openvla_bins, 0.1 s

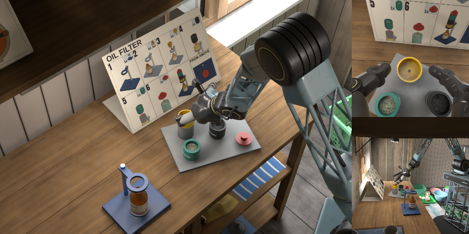R 46 -19 1742, -45 9 89, 74 -51 43, 70, tips 0 -48 176, 30 123 158, 0 45 178, -30 125 157. Camera 1480, 1 -63 -77

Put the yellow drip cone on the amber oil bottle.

127 132 135 128 128 128 117 128 128 128 128 128 128 128 128 128 128 128 128
